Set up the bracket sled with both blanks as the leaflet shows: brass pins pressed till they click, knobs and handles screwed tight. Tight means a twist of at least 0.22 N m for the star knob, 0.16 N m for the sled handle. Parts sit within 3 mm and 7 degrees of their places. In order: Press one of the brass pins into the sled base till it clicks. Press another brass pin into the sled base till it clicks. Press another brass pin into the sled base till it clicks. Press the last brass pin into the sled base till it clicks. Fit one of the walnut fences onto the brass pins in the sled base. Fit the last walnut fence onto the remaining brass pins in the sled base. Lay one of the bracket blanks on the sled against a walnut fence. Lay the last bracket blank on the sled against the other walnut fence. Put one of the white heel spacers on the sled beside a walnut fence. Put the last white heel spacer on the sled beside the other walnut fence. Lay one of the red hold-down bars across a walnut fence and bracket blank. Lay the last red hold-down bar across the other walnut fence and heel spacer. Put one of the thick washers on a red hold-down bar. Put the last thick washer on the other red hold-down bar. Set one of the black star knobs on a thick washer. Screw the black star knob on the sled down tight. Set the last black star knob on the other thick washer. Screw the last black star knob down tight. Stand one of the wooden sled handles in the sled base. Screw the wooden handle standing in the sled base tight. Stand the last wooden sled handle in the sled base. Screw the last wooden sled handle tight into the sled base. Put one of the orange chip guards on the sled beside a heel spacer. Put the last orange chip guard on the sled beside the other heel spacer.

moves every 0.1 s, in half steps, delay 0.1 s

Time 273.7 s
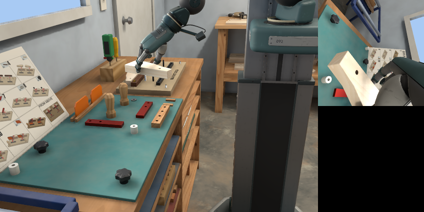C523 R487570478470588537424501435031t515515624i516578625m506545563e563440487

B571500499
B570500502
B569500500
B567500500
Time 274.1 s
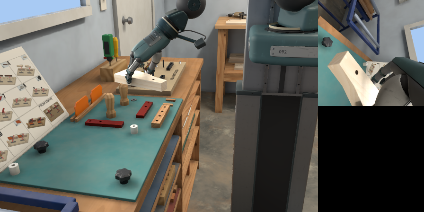C523 R484568448469588536423499436031t515515624i516578625m506545563e559438457

B564500500
B561500500
B557500500
B552500500
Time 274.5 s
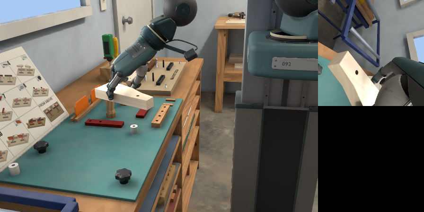C523 R476568421469588537423500436031t515515624i516578625m506545563e551438429

B547500500
B542500500
Rt502527494 B535500500
B528500500
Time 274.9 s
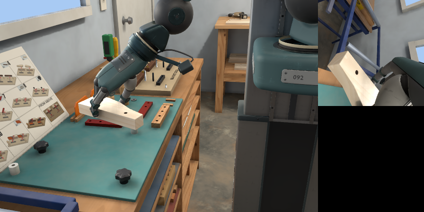C523 R472568399469588537423500436031t515515624i516578625m506545563e545439409

B522500499
B515500500
B508500501
hold
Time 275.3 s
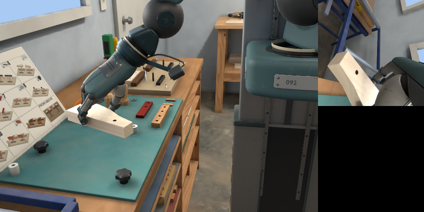C523 R469569393469588537423500436031t515515624i516578625m506545563e544438399

hold
hold
hold
Rt503527494
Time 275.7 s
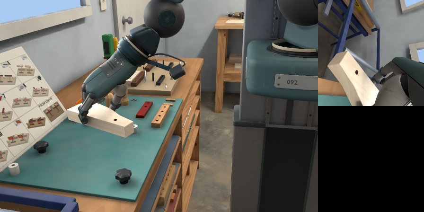C523 R469569394469588536423500436031t515515624i516578625m506545563e543438399

hold
hold
hold
hold
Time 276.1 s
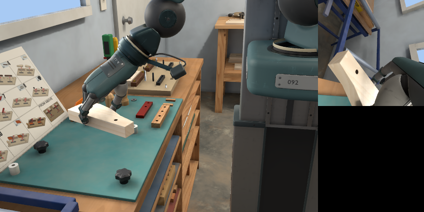C523 R468569394469588536423500436031t516515624i516578625m506545563e544438399

R506504490500502500500
R503522512500508500500
R502540537500514500500
R501554556500518500500
